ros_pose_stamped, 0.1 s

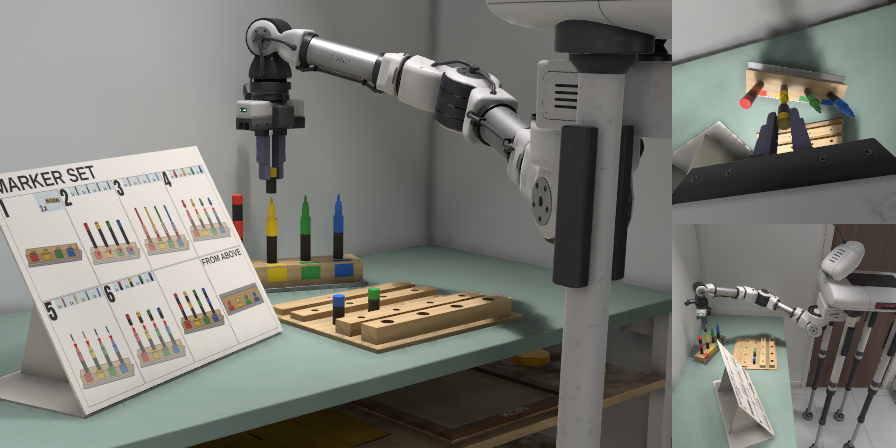R 881 -3 198, -1 1 -100, -1 -100 -1, 17. Base. Camera -597 1136 429, 74 -65 -17, -66 -75 1
pose: {position: {x: 0.8811, y: -0.0034, z: 0.1984}, orientation: {x: -1.000, y: 0.003, z: 0.007, w: 0.003}}
gripper: {position: 0.0171}
base: {forward: 0.0000, left: 0.0000, turn_left: 0.000}

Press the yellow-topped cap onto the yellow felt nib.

pose: {position: {x: 0.8810, y: -0.0039, z: 0.1981}, orientation: {x: -1.000, y: 0.003, z: 0.007, w: 0.004}}
gripper: {position: 0.0001}
base: {forward: 0.0000, left: -0.0001, turn_left: 0.000}
